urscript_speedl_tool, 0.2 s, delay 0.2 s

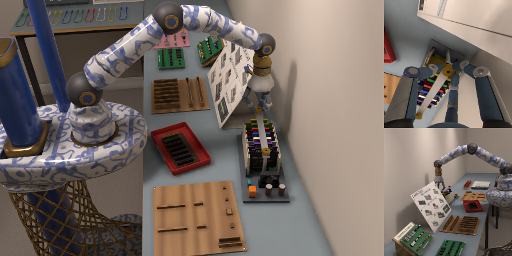R 214 861 1177, 0 100 0, 100 0 -6, 23, tips 0 -20 146, 18 8 146, -2 19 142. Base. Camera 1003, -2 63 78, 100 3 0

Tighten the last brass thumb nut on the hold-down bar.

speedl(in_tool([0.003, -0.002, -0.004, 0.00, 0.00, 0.00]), a=5)
rq_move(192)
set_thumb([0.000, 0.000, 0.005])
set_index([0.006, 0.003, 0.002])
set_middle([-0.015, -0.020, 0.005])
set_base([0.000, 0.000, 0.00])
